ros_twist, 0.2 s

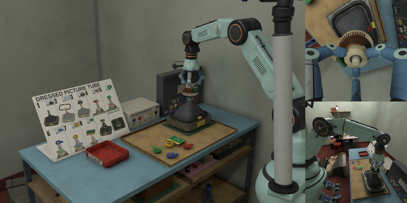R 563 -139 226, -1 0 -100, 53 -85 -1, 38, tips 0 -28 133, 23 14 132, -23 13 132. Base. Camera -415 1086 722, 67 -65 -35, -70 -72 0

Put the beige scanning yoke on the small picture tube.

twist: {linear: {x: -0.002, y: 0.000, z: -0.113}, angular: {x: 0.00, y: 0.00, z: 0.00}}
gripper: {position: 0.023}
thumb: {thumb_x: 0.000, thumb_y: 0.000, thumb_z: 0.000}
index: {index_x: 0.000, index_y: 0.000, index_z: 0.000}
middle: {middle_x: 0.000, middle_y: 0.000, middle_z: 0.000}
cmd_vel: {linear: {x: 0.000, y: 0.000}, angular: {z: 0.00}}
